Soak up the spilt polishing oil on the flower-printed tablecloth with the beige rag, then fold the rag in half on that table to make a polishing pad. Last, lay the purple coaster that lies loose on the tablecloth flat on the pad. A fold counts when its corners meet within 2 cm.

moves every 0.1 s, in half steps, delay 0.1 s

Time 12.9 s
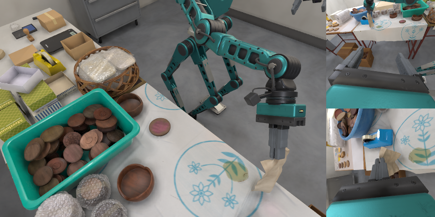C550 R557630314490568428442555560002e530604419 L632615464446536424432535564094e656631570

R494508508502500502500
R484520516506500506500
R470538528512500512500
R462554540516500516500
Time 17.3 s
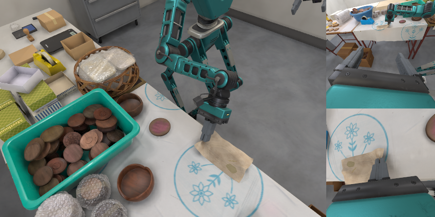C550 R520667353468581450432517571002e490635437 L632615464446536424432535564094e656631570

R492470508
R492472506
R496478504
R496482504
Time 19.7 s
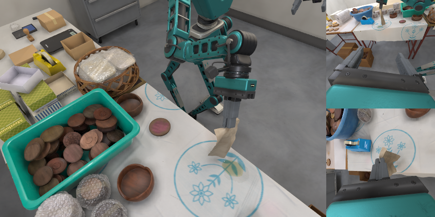C550 R536627333488576436430539560002e505619422 L632615464446536424432535564094e656631570

R563502422490486488500
R563500422490486488500
R559500426490488490500
R548502442490490492500
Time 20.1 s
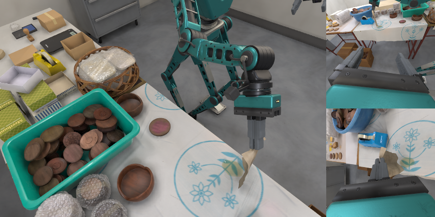C550 R549627316500572431429549551002e519608418 L632615464446536424432535564094e656631570

R532502462494494494500
R514502480496496496500
R504500494498498500500
hold
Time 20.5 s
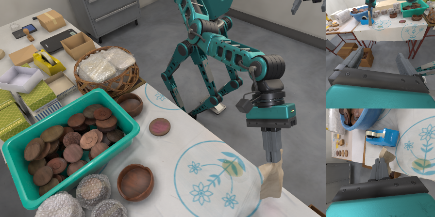C550 R554627311504570429429552547002e524603417 L632615464446536424432535564094e656631570

hold
R500502500
hold
hold
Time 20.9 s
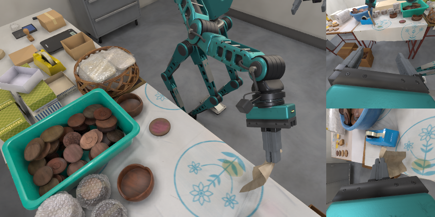C550 R553627311504570429428552547002e524603417 L632615464446536424432535564094e656631570

hold
hold
hold
hold
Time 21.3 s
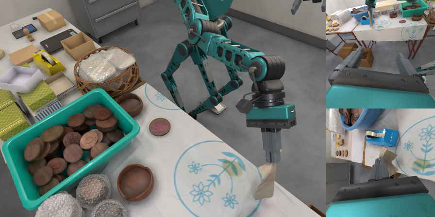C550 R554627311504570429428552547002e524603417 L632615464446536424432535564094e656631570

hold
hold
hold
hold
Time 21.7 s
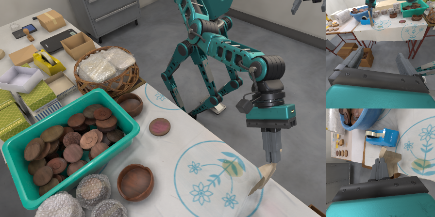C550 R554627311504570429428552547002e524603417 L632615464446536424432535564094e656631570

hold
hold
hold
hold
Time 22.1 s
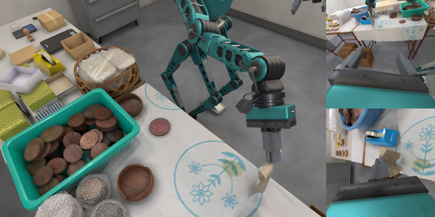C550 R554627311504570429428552547002e524603417 L632615464446536424432535564094e656631570

hold
hold
hold
hold
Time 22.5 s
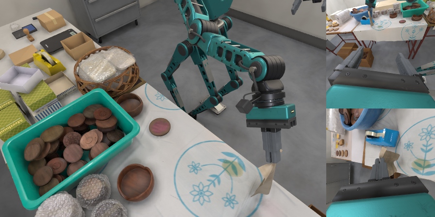C550 R554627311504570429428552547002e524603417 L632615464446536424432535564094e656631570

hold
hold
hold
hold
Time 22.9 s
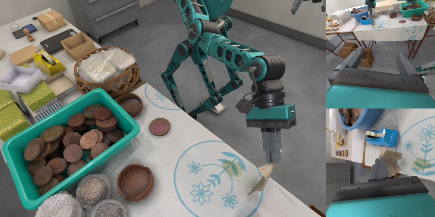C550 R554627311504570429428552547002e524603417 L632615464446536424432535564094e656631570

hold
hold
hold
hold
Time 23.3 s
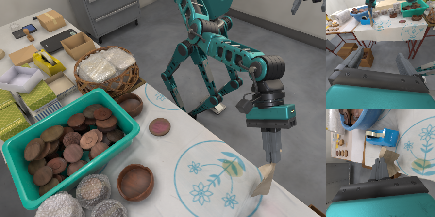C550 R554627311504570429428552547002e524603417 L632615464446536424432535564094e656631570

hold
hold
hold
hold
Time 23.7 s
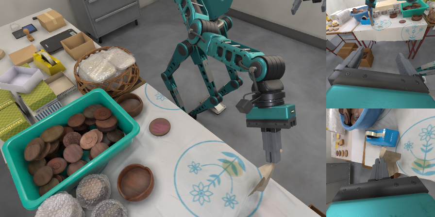C550 R554627311504570429428552547002e524603417 L632615464446536424432535564094e656631570

hold
hold
hold
hold
